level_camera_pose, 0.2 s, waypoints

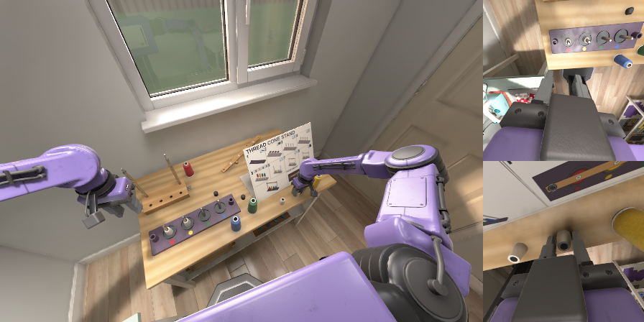R 299 758 438, 0 100 0, 92 0 38, 34. L -332 453 202, 0 100 0, 97 0 23, 40. Base. Camera 783, 0 76 65, 100 0 0
R575689360500600500592500538034 L417613301500600500597500523040 B500500500

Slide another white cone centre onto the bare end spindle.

R575689360500600500592500538022 L417613301501600499597499523040
